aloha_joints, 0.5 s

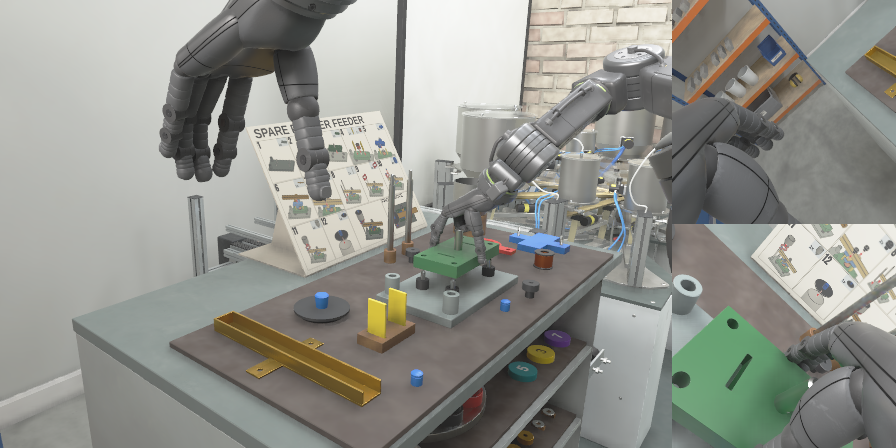R joints 103 43 -118 127 47 -69 97, 472 -119 79, 0 0 -100, 100 1 0, 76, tips 12 -3 105, 20 86 105, 5 84 106, -8 36 47, -19 35 43. L joints 60 131 -39 122 120 -64 3, 301 454 324, 0 0 -100, -100 0 0, 81, tips 13 10 103, 18 -89 104, 3 -90 105, -11 -90 102, -24 -88 86. Torso joints 715. Base. Camera 29 688 397, 64 -71 -29, -75 -67 0
[1.044, 2.293, -0.680, 2.124, 2.090, -1.124, 0.045, 1.00, 0.013, 0.010, 0.103, 0.018, -0.089, 0.104, 0.003, -0.090, 0.105, -0.011, -0.090, 0.102, -0.024, -0.088, 0.086, 1.806, 0.747, -2.051, 2.223, 0.820, -1.209, 1.692, 0.94, 0.012, -0.003, 0.105, 0.020, 0.086, 0.105, 0.005, 0.084, 0.106, -0.008, 0.036, 0.047, -0.019, 0.035, 0.043, 0.715, 0.000, 0.000, 0.000]

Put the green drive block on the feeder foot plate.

[1.046, 2.294, -0.682, 2.126, 2.090, -1.124, 0.045, 1.00, 0.013, 0.010, 0.103, 0.018, -0.089, 0.104, 0.003, -0.090, 0.105, -0.011, -0.090, 0.102, -0.024, -0.088, 0.086, 1.791, 0.743, -2.054, 2.222, 0.797, -1.214, 1.713, 0.76, 0.015, 0.041, 0.102, 0.019, 0.063, 0.108, 0.005, 0.063, 0.105, -0.008, 0.036, 0.047, -0.018, 0.035, 0.043, 0.716, 0.000, 0.000, 0.000]
